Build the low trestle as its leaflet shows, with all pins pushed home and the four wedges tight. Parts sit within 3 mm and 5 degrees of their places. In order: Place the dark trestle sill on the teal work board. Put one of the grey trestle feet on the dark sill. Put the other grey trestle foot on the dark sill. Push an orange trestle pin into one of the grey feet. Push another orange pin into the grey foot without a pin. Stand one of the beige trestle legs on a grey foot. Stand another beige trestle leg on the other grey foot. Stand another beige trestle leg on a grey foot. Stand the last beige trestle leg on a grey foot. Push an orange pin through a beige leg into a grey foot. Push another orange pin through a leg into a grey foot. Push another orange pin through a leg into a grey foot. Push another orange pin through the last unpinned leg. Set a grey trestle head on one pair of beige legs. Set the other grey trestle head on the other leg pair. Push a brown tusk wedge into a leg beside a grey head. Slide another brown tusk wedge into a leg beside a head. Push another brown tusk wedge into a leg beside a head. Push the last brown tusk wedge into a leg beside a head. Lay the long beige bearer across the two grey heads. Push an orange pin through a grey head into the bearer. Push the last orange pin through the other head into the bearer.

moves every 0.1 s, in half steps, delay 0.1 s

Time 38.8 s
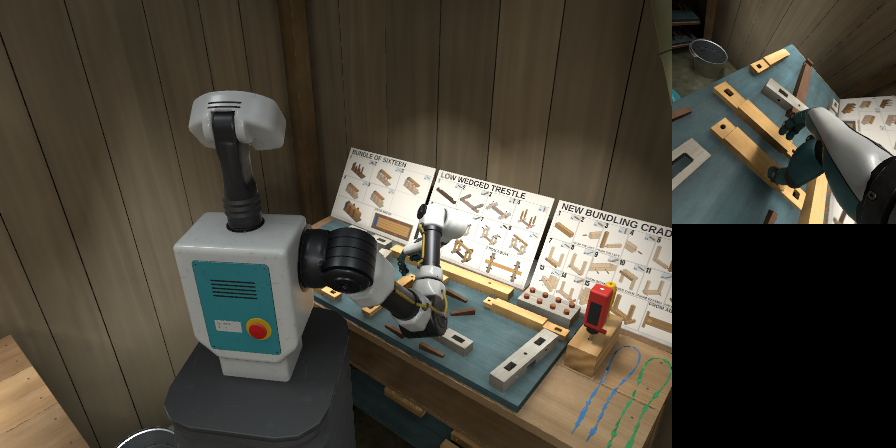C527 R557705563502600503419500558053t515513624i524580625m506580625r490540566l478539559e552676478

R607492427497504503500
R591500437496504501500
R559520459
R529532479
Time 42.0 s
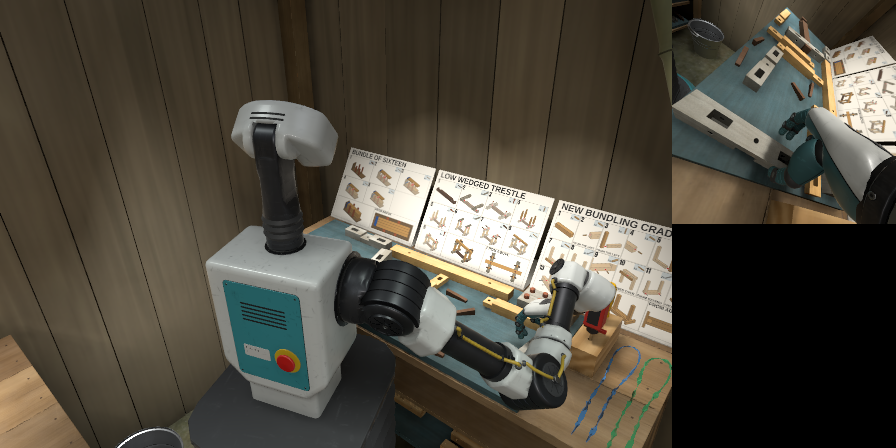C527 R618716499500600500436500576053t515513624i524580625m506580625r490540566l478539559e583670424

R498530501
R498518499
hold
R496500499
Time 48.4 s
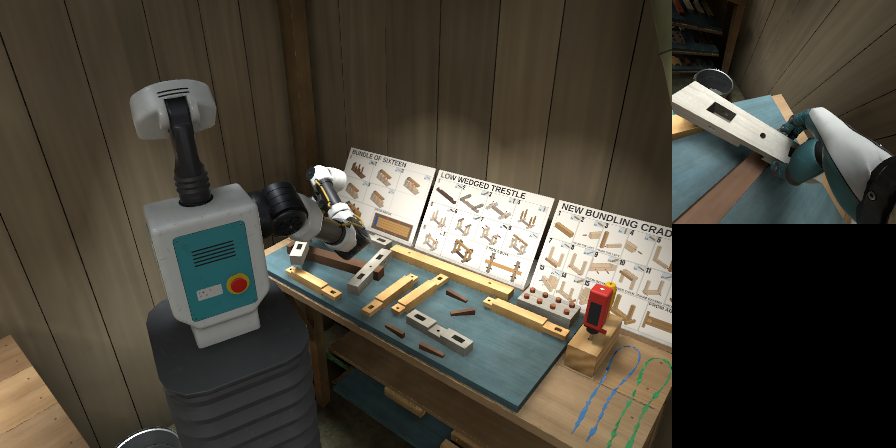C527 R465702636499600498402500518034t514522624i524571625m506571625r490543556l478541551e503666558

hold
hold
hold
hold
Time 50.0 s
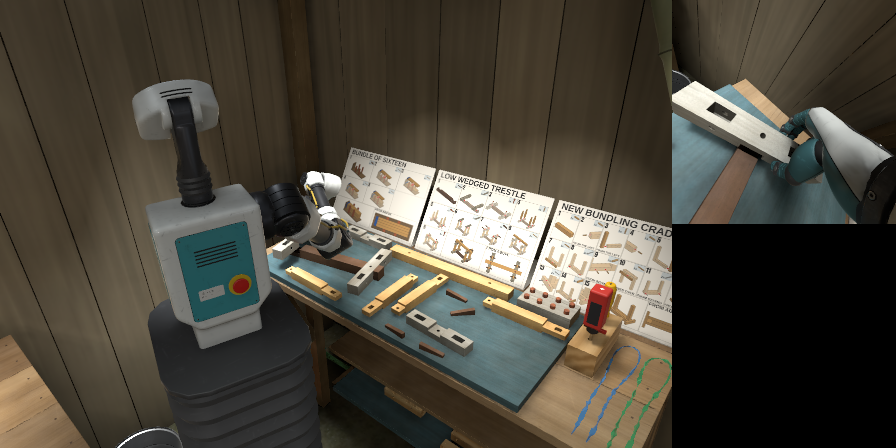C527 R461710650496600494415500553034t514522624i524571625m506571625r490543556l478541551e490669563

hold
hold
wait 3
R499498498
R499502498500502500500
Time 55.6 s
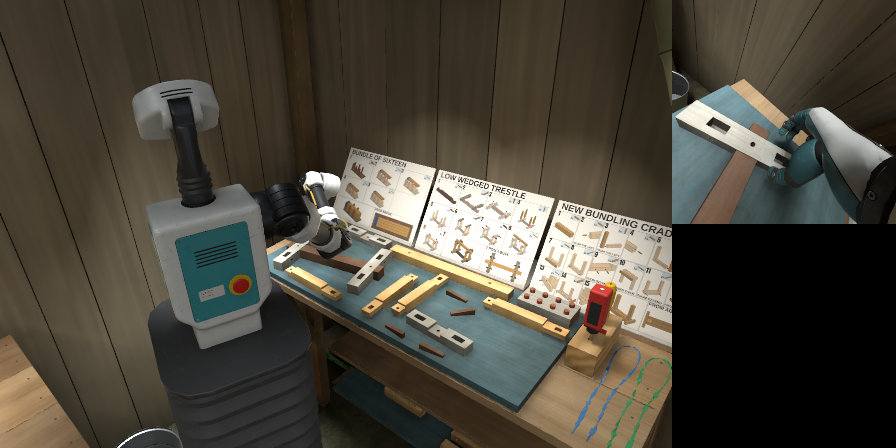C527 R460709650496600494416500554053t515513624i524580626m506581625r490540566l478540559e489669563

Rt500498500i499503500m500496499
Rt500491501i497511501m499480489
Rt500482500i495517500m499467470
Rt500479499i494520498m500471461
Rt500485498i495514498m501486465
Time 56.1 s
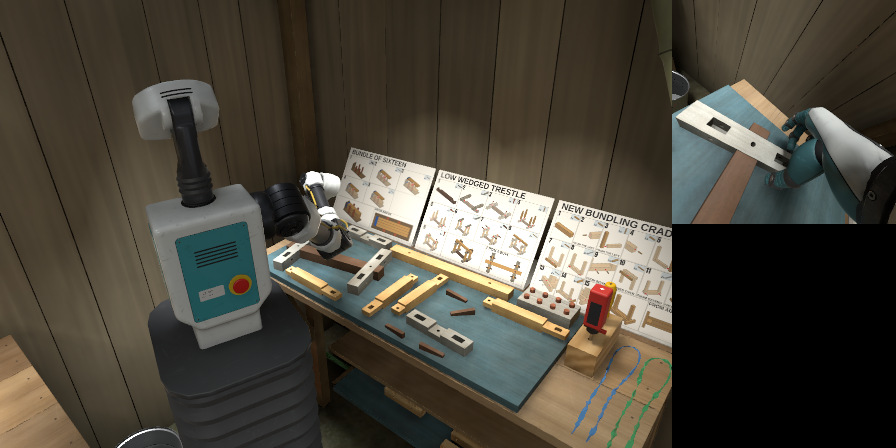C527 R460709650496600494416500554062t515496625i519599626m505547595r490540566l478540559e490669563

Rm501496483
Rm501498493
Rm500500496
R501494498502500499500t500504501i499495501
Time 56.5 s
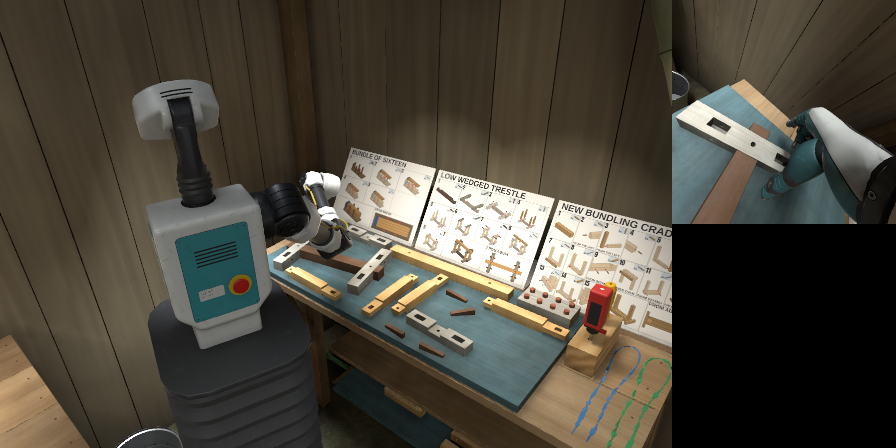C527 R460709650496600494416500554070t515488623i516604624m506543576r490540566l478540559e490669563

R518488505510500493500t500511501i499488501
R540480513521502485500t500515501i500488501
R568470523535504477500t500512500i500492499
R586464528543506470500t500511500i500492499
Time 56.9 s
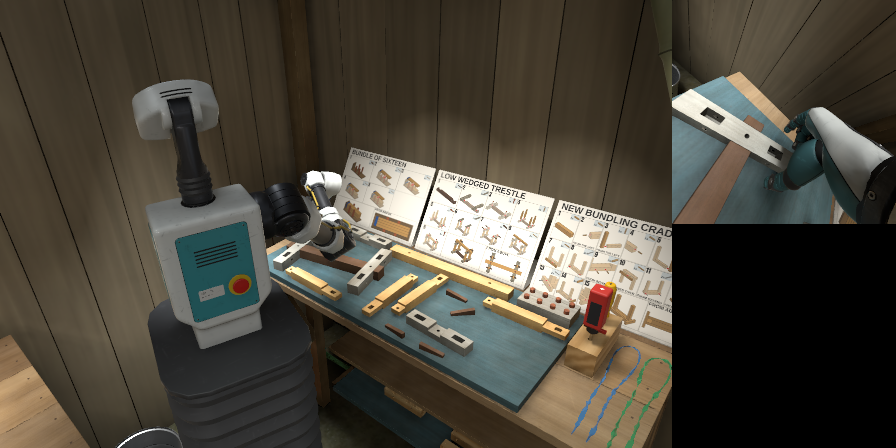C527 R468706653504600507417500555049t515503625i515590626m506544575r490540566l478540559e494669560

R591468531544506468500t500513500i500490500
R582478527541506471500t500512500i500488500
R556502518530504481500t500510500i500488500
R528524508515500489500t500509500i500488500
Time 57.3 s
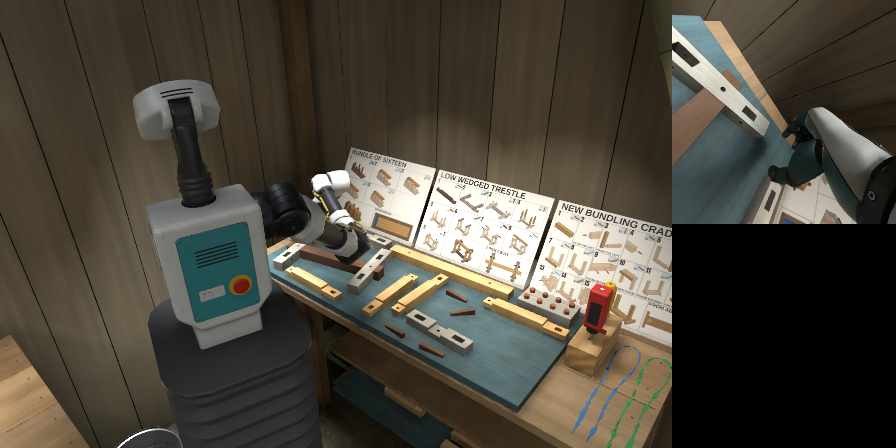C527 R484703660523592532419500558028t515517625i515576626m506544574r490540566l478540559e504670554

R509524501507500496500t500509500i500495500
R500510500t500502500i500495500
Rt500503500
Rt500506499i500492499m500500499
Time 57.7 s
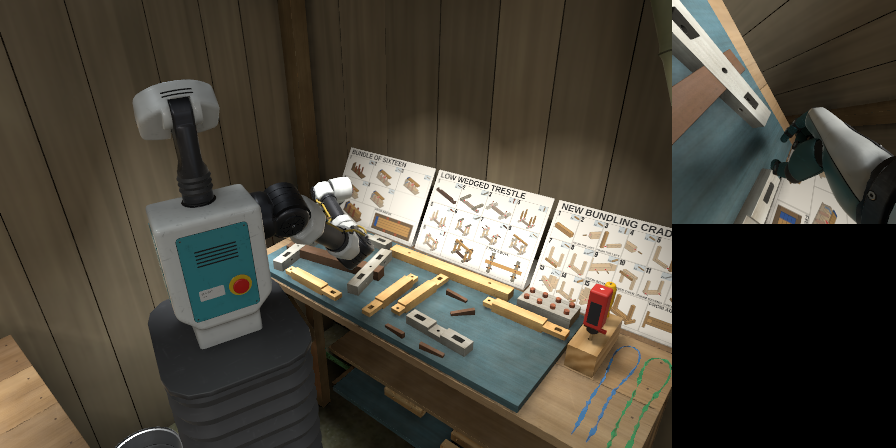C527 R485706661525590535419500558018t515523625i515569626m506544574r490540566l478540559e504671553

Rt500503500i500498500m501500500
Rm500500501 B499499497
Rm500500501 B494495488
B487489474
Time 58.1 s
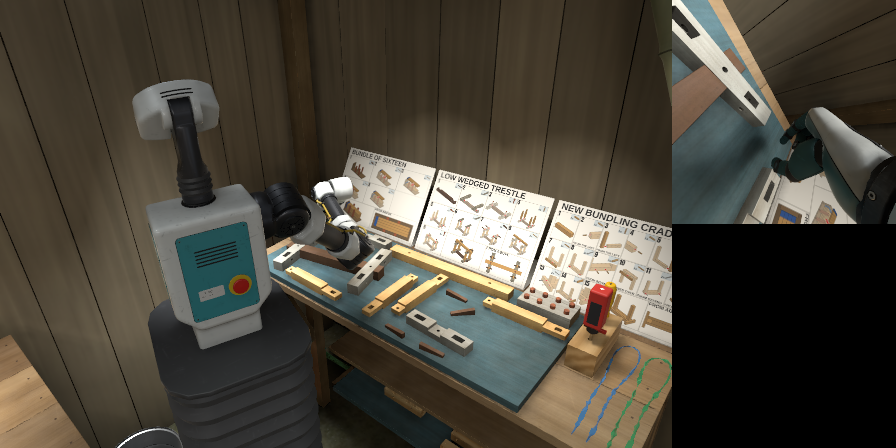C527 R488706660525590534420500560014t515527625i516567626m506543575r490540566l478540559e506671552

B479483460
B474479450
B471477444
B470477442
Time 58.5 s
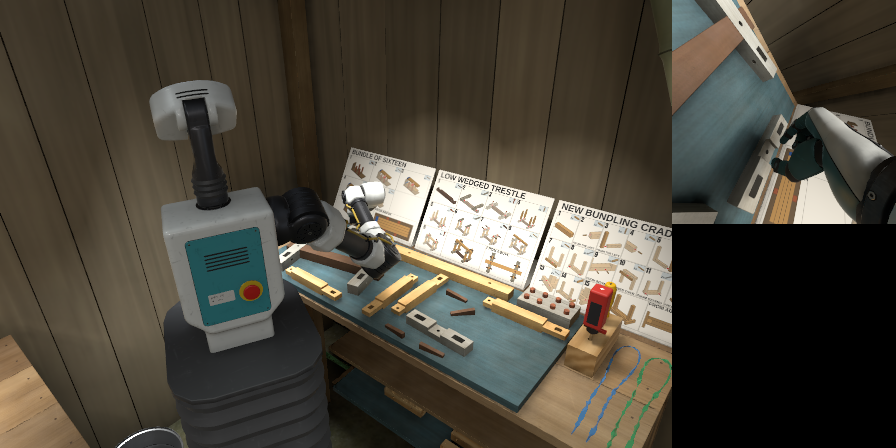C527 R527706643530590531429500570014t515526625i516567626m506543575r490540566l478540559e528670533

B471478444
B475480451
B480484461
B487490474
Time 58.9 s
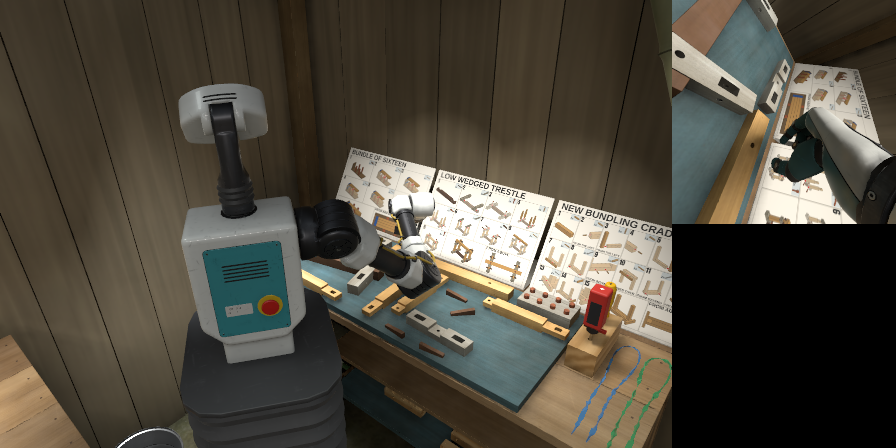C527 R562706620534590526440499580014t515526625i516567626m506543575r490540566l478540559e546671513

B494495488
B497495491
B495490482
B490483468
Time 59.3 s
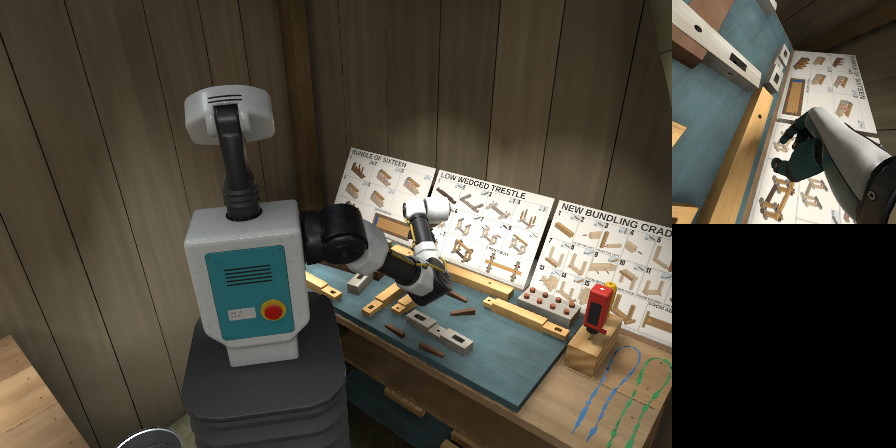C527 R570706614535590524444500583014t515526625i516567626m506543575r490540566l478540559e552671506

B485477456
R509496489 B481472448
B480469444
B480470443
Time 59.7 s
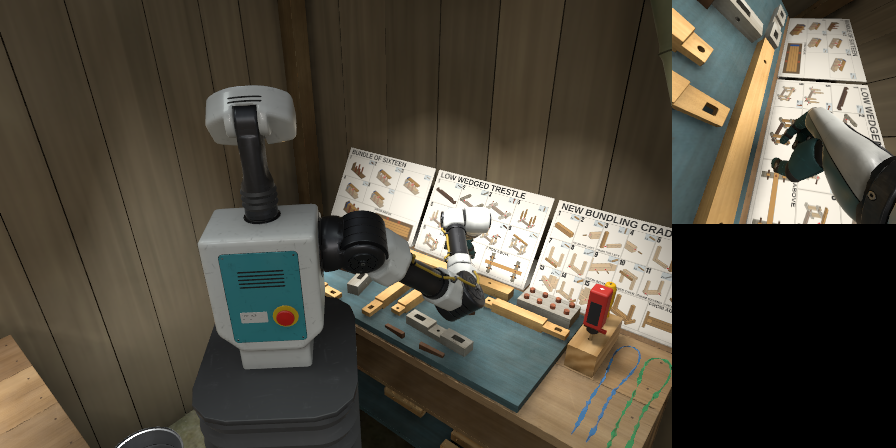C527 R606706588538591519457500590014t515526625i516567626m506543575r490540566l478540559e570670484

B481472446
B484475453
B488481464
B492488476
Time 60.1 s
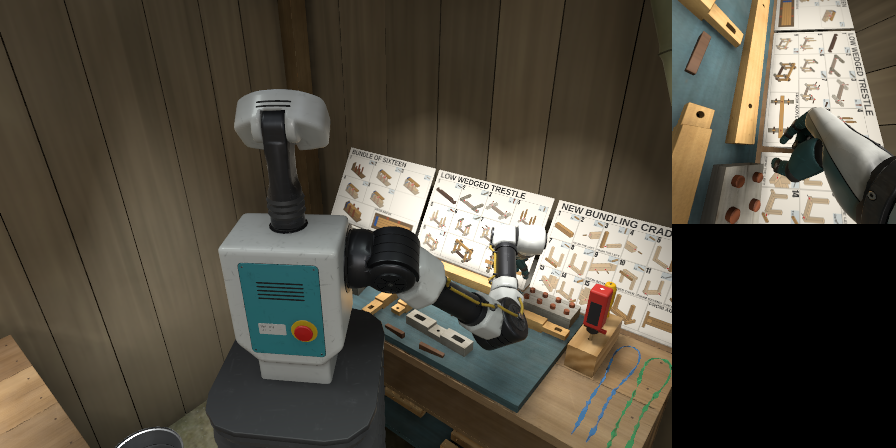C527 R632706560540591514470499595014t515526625i516567626m506543575r490540566l478540559e582671463

hold
hold
hold
R499498502498500501500
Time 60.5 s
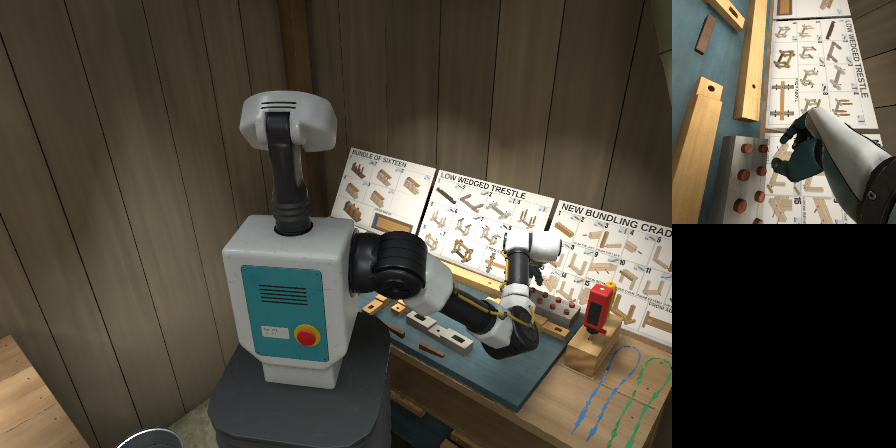C527 R635706556541590513471500596014t515526625i516567626m506543575r490540566l478540559e584671460

hold
R503498495
hold
hold
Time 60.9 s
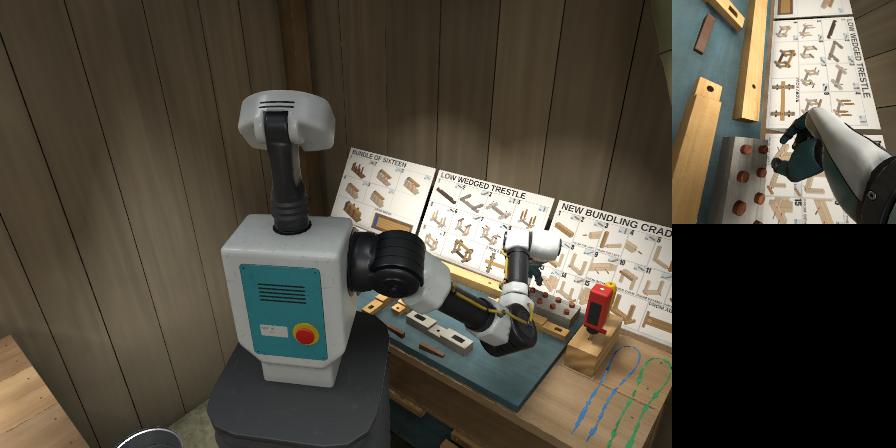C527 R635706556540591512471500596014t515526625i516567626m506543575r490540566l478540559e584671460

hold
R496518499
R498538499
R497546497
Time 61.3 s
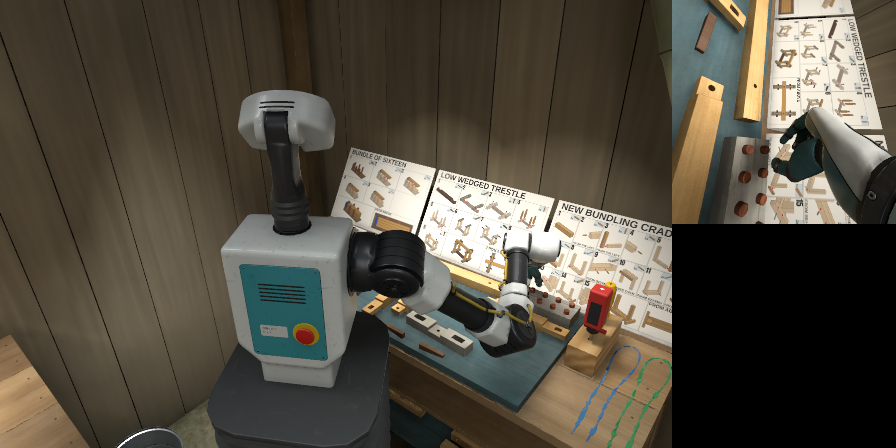C527 R635710556540591512471500596014t515526625i516567626m506543575r490540566l478540559e583672461

R498532499
R498516499
R498504499
hold
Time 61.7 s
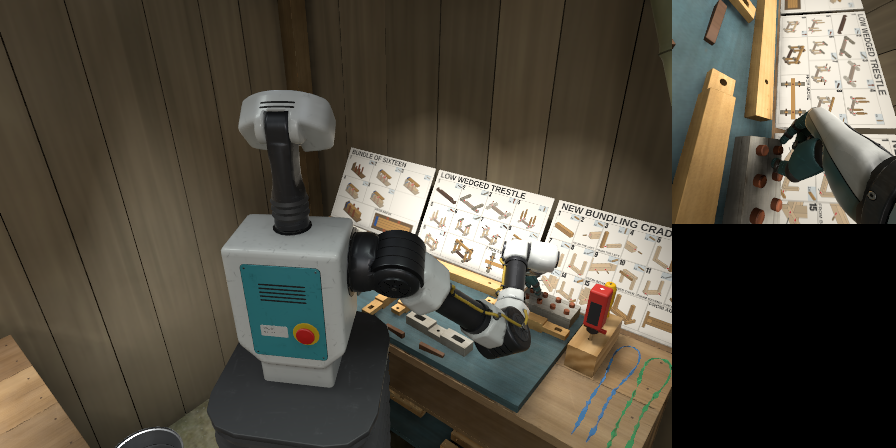C527 R635715556540591512471500596014t515526625i515567626m506543575r490540566l478540559e581673461

hold
Rt500506500i499499500
hold
Rt501506500
Rt501506500
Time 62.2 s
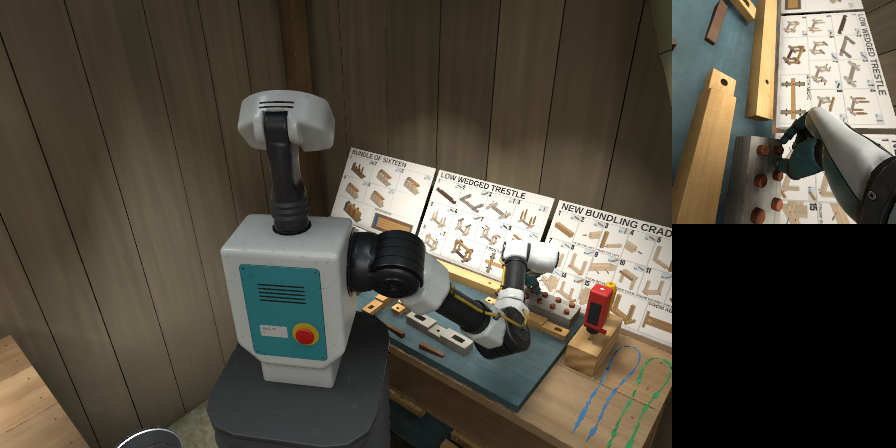C527 R635715556540591512471500596009t514531625i515567626m506543575r490540566l478540559e581673461

Rt501506500
Rt501506499
Rt501506499
Rt501504499i501495499
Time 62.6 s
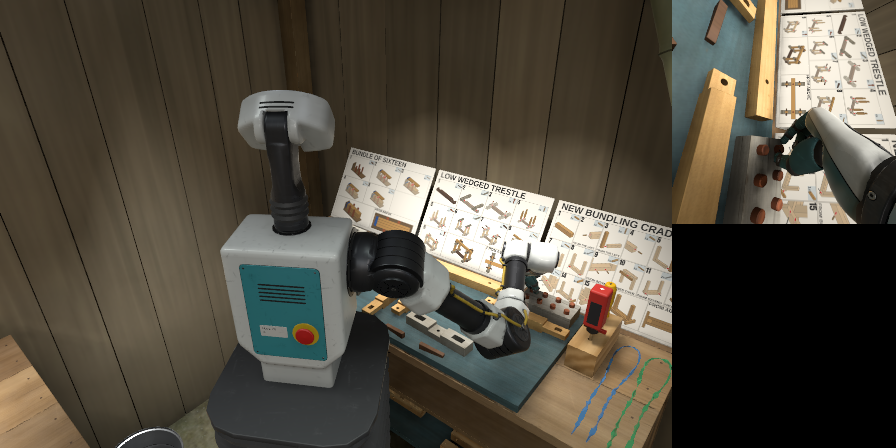C527 R635715556540591512471500596005t514536625i515568626m506543575r490540566l478540559e581673461

Rt502508498i502490498m500500498r500500499l501500499
Rm500500497r500500498l501500498
Rm500500497r500500497l500500497
Rt501508497i501492498m500500497
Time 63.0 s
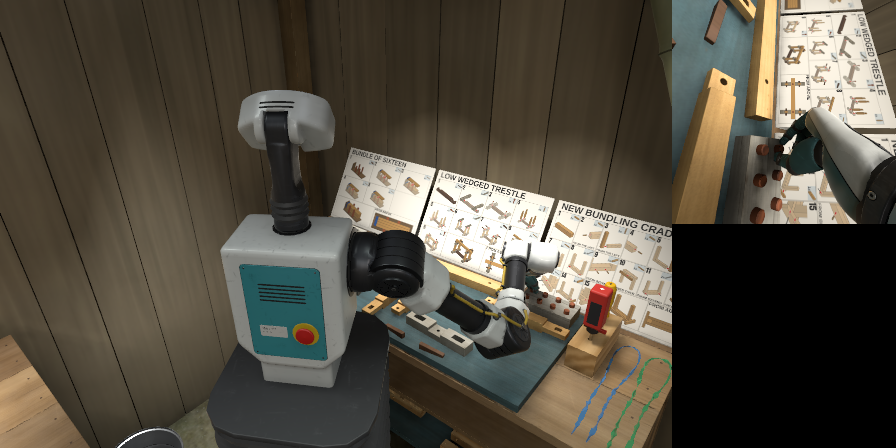C527 R635715556540591512471500596001t515537625i516563625m506544572r490540564l479540557e581673461

Rt501509497i501492498m500500497r500501498l500500498
Rt501510497i501491498m500500497r500501498l500501498
Rt501511496i501490497m500500497r500501498
R496496499t501513496i501489497m500500497r500501498l500501498
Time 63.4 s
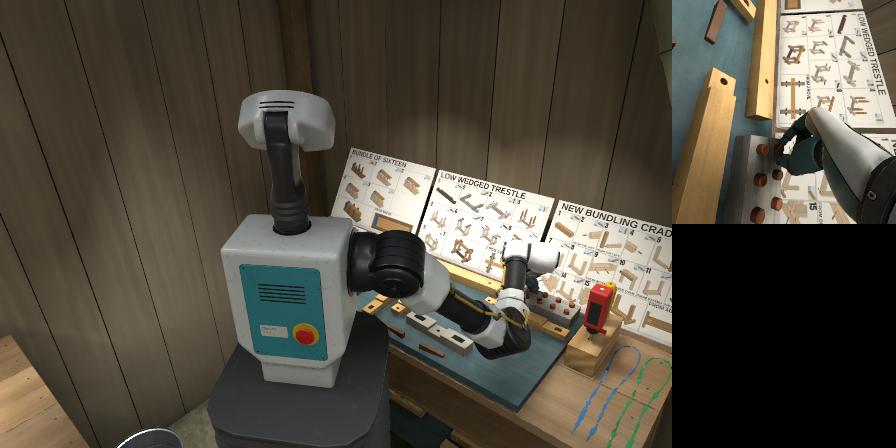C527 R635715556540591512471500596001t514537624i515562625m507544568r490541561l478540555e581673461

R498490499t502514495i502488496r500501498
R498482501
R498470501t502515495i502487496m500501498r500501498l500500498
R496462501t501512496i501489497m500501498r500501497l500501498
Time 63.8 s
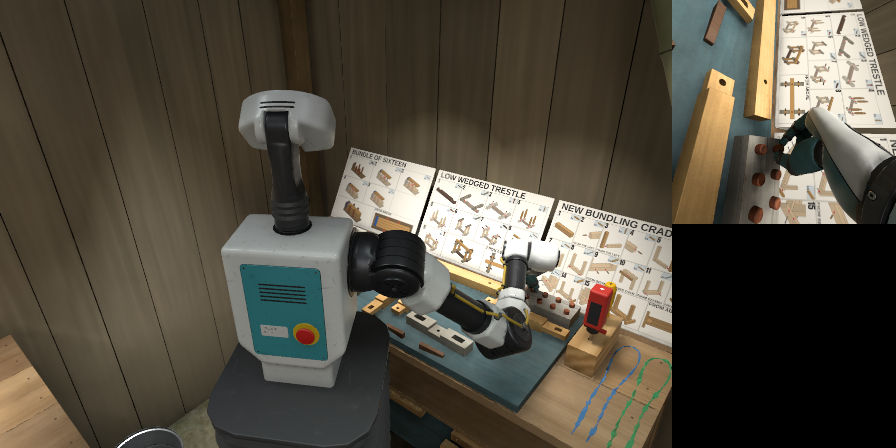C527 R635713556540591512471500596000t515538624i516562625m507544566r490542559l478541553e582672461

R496448499m500501498
R492436500500498500500m500500498r499501498
R458436513500488500500l500500499
R417446530501476502500
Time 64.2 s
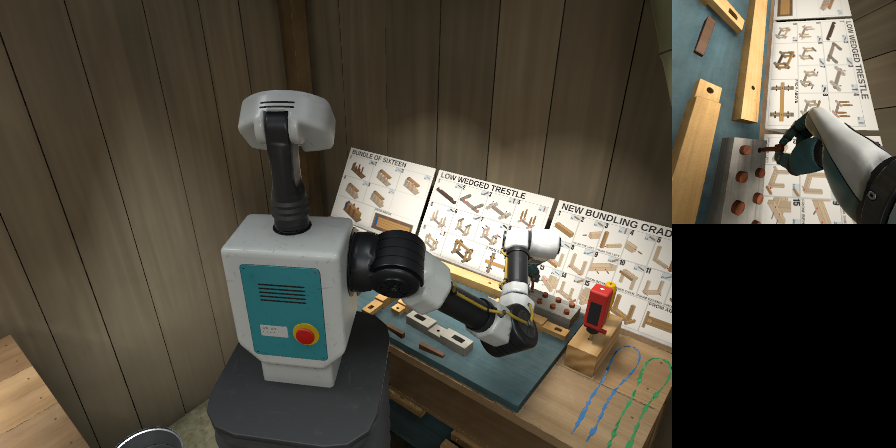C527 R633702557540591513469500595001t514538624i515563625m507545563r490543556l478542551e584670460

R384466544501466504500
R369480550503460503500i502488496
R365492552503458503500t502514495i503486495
R365494550503458503500
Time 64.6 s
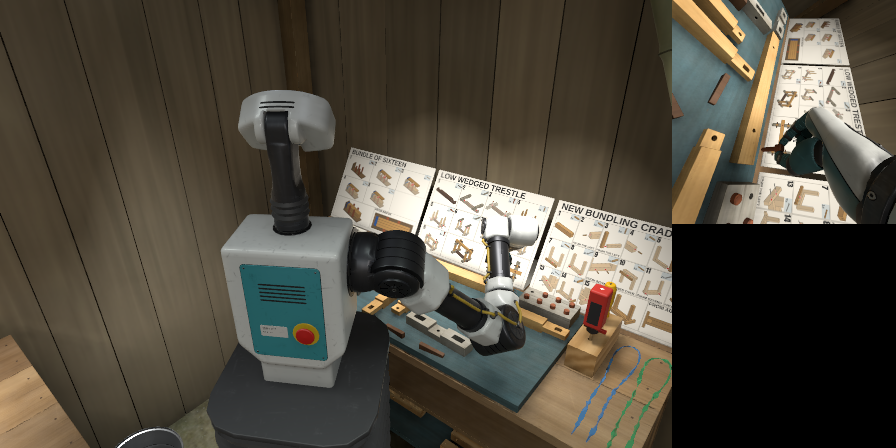C527 R608698567534591524446498584001t514538624i516562625m507545563r490543556l478542551e577675466

R367494549501458504500
R367492549501458504500t502516494i502485495
R365492552501456504500
R367492551503456503500
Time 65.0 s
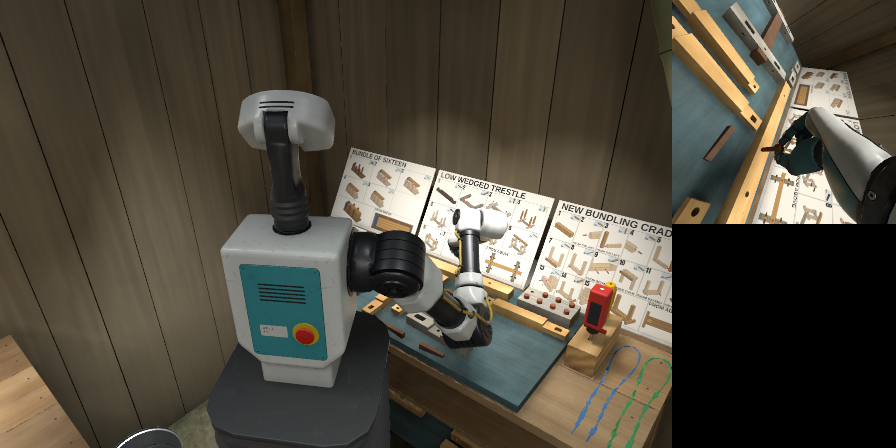C527 R582697577524591533425496565000t515538624i517562625m507545563r490543556l478542551e563680478

R365494550503456503500
R367494549501458504500
R367492551501458504500
R365492552503458503500
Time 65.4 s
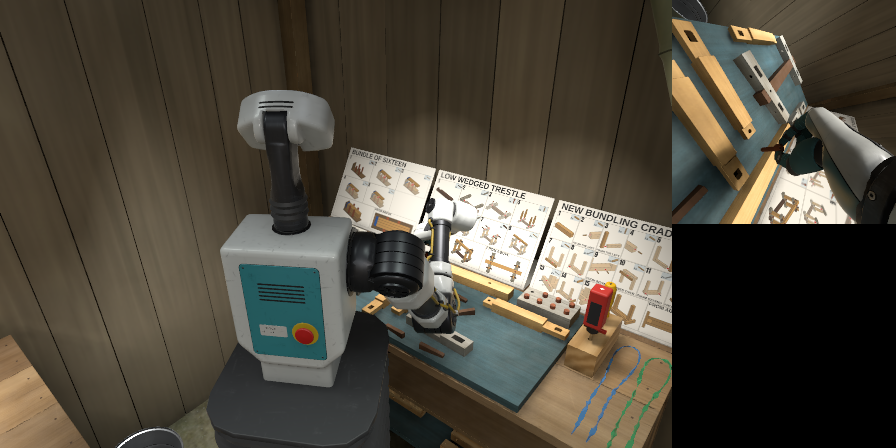C527 R556697588511591540409493541000t515538624i517562625m507545563r490543556l478542551e547678492

R367492551503458503500
R367494549501458504500
R373500549501460504500
R384512544503464503500
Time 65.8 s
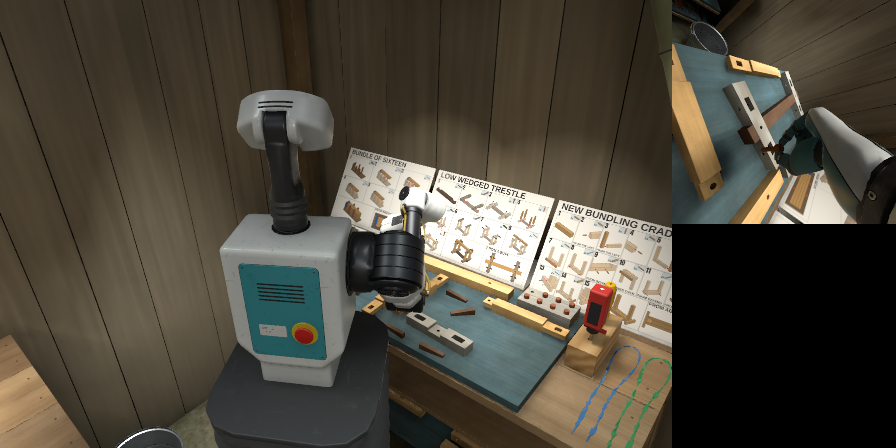C527 R529697598497591542401491513000t515538624i517562625m507545563r490543556l478542551e532670504

R423524528502478501500
R462532512502490501500
R490528501
R499518498
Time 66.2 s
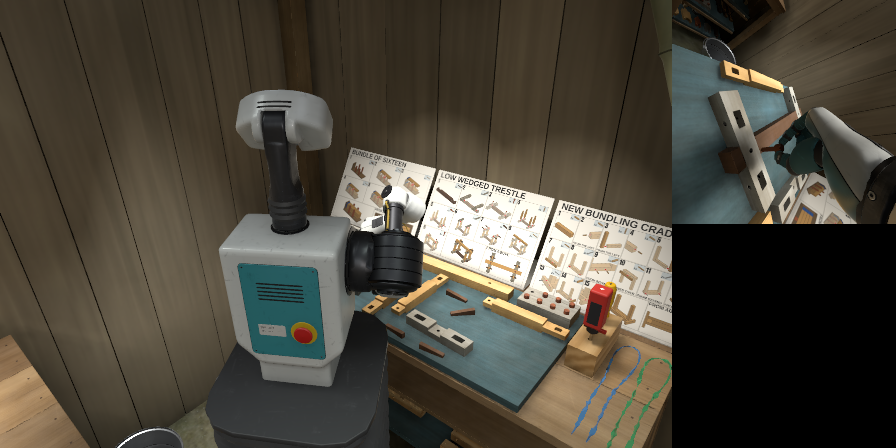C527 R519703602492590542401490503000t515538624i517562625m507545563r490543556l478542551e528666508

R499506498500500500500
hold
hold
hold
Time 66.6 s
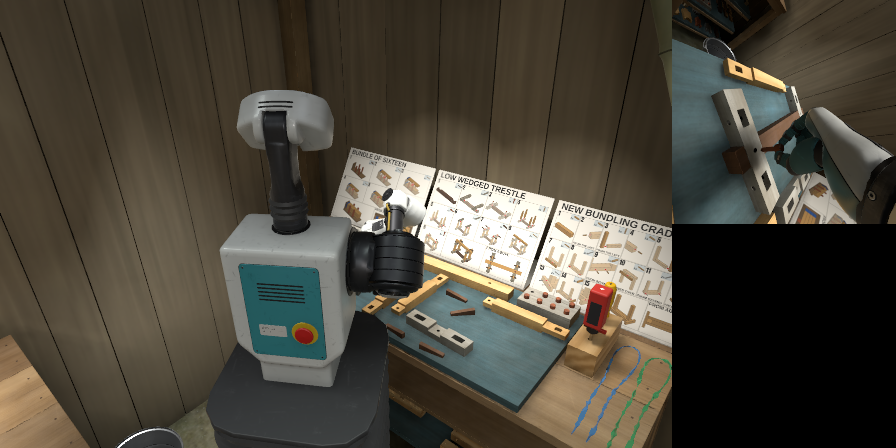C527 R519704602492590542401490502000t515538624i517562625m507545563r490543556l478542551e528666508

hold
hold
Rt503516494i501484494
hold
hold
